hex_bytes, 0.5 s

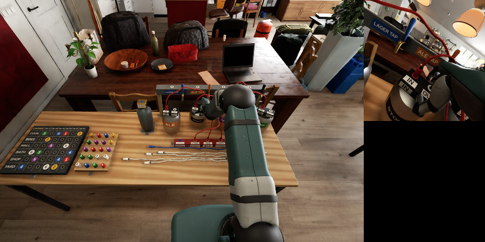R 125 753 754, -15 92 35, 15 -33 93, 29, tips 17 19 110, 16 82 109, 7 45 63. Base. Camera 949, 0 76 65, 100 0 0

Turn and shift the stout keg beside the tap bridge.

80F82B7B69057D882DDAC800800800800800800800800800800800800
